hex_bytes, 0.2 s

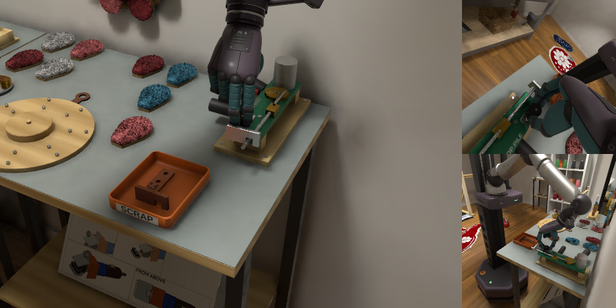R 37 443 702, 0 100 1, -19 1 -98, 22, tips 14 27 124, 25 64 125, 6 65 125, -10 43 56, -22 42 51. Base. Camera 519, 2 60 80, 100 -4 0

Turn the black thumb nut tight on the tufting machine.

8027FB7F97F88002E3B4C7FE7F080080280F80280180E801800800800800800800800800800
